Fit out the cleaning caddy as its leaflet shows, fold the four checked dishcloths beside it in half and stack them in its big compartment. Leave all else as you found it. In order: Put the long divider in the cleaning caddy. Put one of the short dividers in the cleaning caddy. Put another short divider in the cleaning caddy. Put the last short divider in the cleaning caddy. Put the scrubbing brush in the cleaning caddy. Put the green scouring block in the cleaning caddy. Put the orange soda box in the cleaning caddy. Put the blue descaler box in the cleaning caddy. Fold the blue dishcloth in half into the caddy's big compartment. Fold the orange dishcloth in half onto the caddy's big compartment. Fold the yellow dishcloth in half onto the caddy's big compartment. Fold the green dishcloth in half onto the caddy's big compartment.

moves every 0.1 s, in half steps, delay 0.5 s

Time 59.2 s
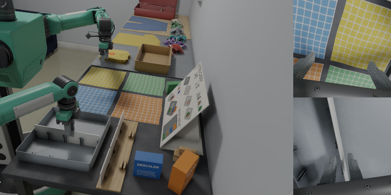C532 R435661431501600500515500599023e373610363 L453645562500600500506500600110e429600651

R528498473500534500503
R528500473500534500500
R529498475500532500500
R529498475499532498500
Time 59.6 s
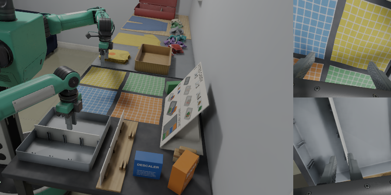C532 R440656428501600500530500595023e374609364 L453645562500600500506500600110e429600651

R529498475499534498500
R529498475499534498500e514492503
R529498475500534500500e512494504
R528496473500532500500
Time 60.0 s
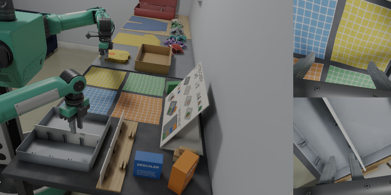C532 R446656422500600500553500585026e375610364 L453645562500600500506500600110e429600651

R528498473500532500500
R529498475499534498500
R529498475499534498500
R527496476499532498500
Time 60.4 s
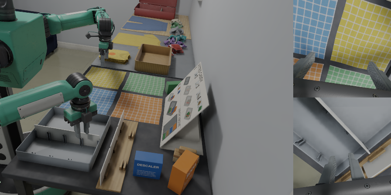C532 R454656415500600500575500566026e377609365 L453645562500600500506500600110e429600651

R527498476500532500503
R528498473500534500500
R528498473499534498500
R529498475499532498500
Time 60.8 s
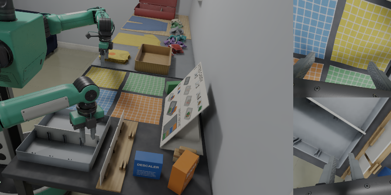C532 R459656410500600500588500548026e380609365 L453645562500600500506500600110e429600651

R529498475499532498500
R527498476499532498500
R526500477500532500500
R524510479500530500500
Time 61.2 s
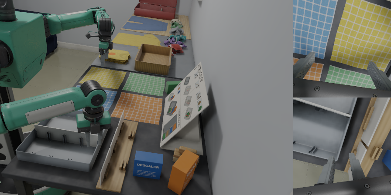C532 R467656403500600500598500522029e383609367 L453645562500600500506500600110e429600651

R521524481499526498497
R512544489499514498500e511508505
R505556497e504508502
R500552500
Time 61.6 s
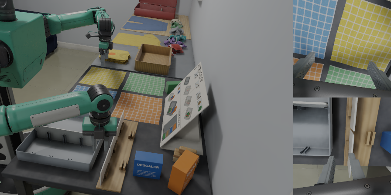C532 R472656398500600499600500501029e387610368 L453645562500600500506500600110e429600651

R498538501
R497518502
hold
hold
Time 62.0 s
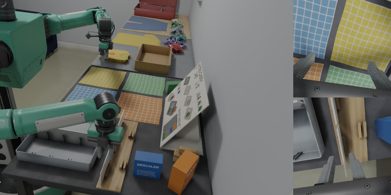C532 R476663395500600499599500486029e388611369 L453645562500600500506500600110e429600651

hold
hold
hold
R498498501500502500474
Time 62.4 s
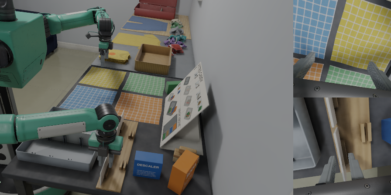C532 R476671395500600499599500486026e388613369 L453645562500600500506500600110e429600651

hold
hold
hold
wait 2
R498484501
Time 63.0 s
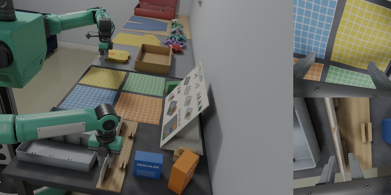C532 R476670395500600499599500485003e388613369 L453645562500600500506500600110e429600651

R498468501
R498450501502500499500
R497440502
R487434509
R474438515
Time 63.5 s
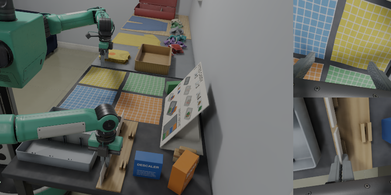C532 R476670395500600499599500485003e388613369 L453645562500600500506500600110e429600651

R455462526
R439486535
R431498541
R431498541
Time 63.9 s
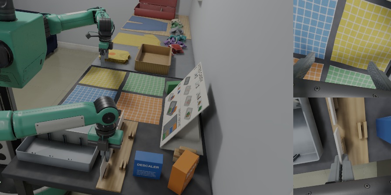C532 R476660395501600500599499485003e387610368 L453645562500600500506500600110e429600651

R431498541
R431498541
R437498539503500501500
R445502533
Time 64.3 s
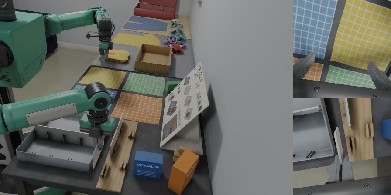C532 R464653402501600500599499485003e380609365 L453645562500600500506500600110e429600651

R464512522
R482518513
R493514505
R496504501
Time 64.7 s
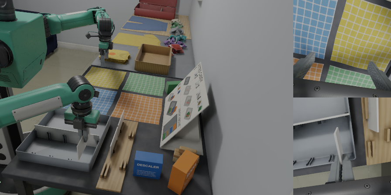C532 R451653409501600500599499485003e371609363 L453645562500600500506500600110e429600651

hold
hold
hold
R501500502
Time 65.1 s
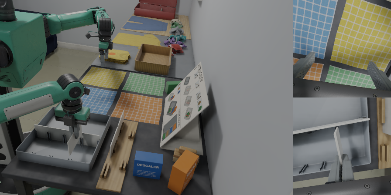C532 R445656414500600501599500485003e368609362 L453645562500600500506500600110e429600651

R501502502
R498504501498498501500
R498506501
R498508501
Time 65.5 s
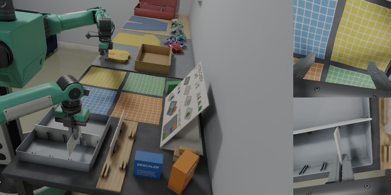C532 R445657413500600501599500485003e368609362 L453645562500600500506500600110e430600651

R498508501
R498508501
R498508501
R498508501
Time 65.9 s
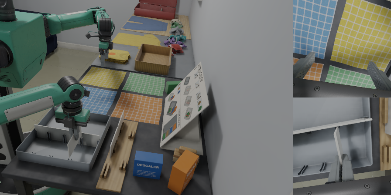C532 R445658413500600500599500486003e369610362 L453645562500600500506500600110e429600651

R498510501
R498510501
R499510503
R501510502
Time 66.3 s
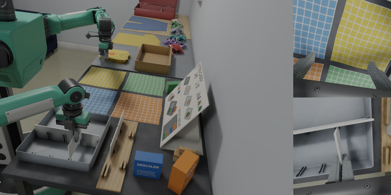C532 R445661413500600500599500486003e368610362 L453645562500600500506500600110e429600651

R500510500
R500512500
R498512501
R498512501e502494499
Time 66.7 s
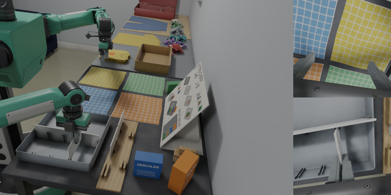C532 R445663413499600500599501486003e369611363 L453645562500600500506500600110e429600651

R500512500
R501510502
R499510503
R498510501
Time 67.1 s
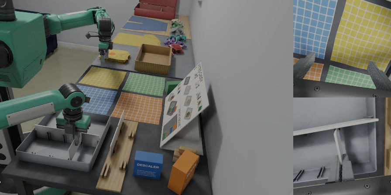C532 R445665413499600500599501486003e368611363 L453645562500600500506500600110e430600651

R500512500
R500512500
R500512500
R500510500
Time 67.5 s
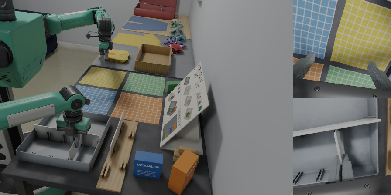C532 R445668414499600500599501486003e369610363 L453645562500600500506500600110e429600651

R500510500
R500510500
R499510503
R500512500
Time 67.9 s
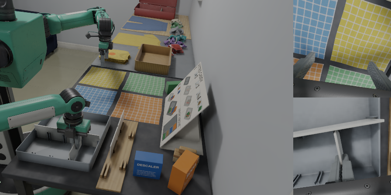C532 R445670413499600500599501486003e369611363 L453645562500600500506500600110e429600651

R500500500500500500500
hold
hold
hold
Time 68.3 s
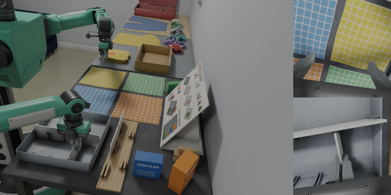C532 R445671414500600499599500486003e369611363 L453645563500600500506500600110e430600651

hold
hold
R498498501
hold
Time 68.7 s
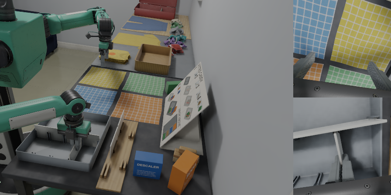C532 R445671413499600499599501486003e369611363 L453645562500600500506500600110e430600651

R498498501500500500500
hold
R500498500500500500517
hold
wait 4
